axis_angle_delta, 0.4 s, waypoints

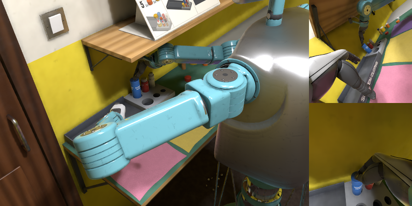R 631 -1 135, 38 46 -80, 78 -63 1, 0, tips 17 42 123, 18 50 125, 6 44 67. L 458 244 118, 27 -26 -93, -68 63 -37, 96, tips 15 12 123, 21 -106 124, 4 -106 125. Base. Camera -217 738 813, 57 -57 -60, -75 -66 -9

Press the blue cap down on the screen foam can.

right position: 0.1 -0.1 -1.3; rotation: -0.58 0.82 0.00 0.5; thumb: 0.3 2.9 -1.7; index: 0.6 -3.1 -1.9; middle: 0.0 0.0 -0.4
left position: 0.1 0.0 0.0; rotation: 0.02 1.00 -0.06 0.1
base: 0.0 0.0 0.0
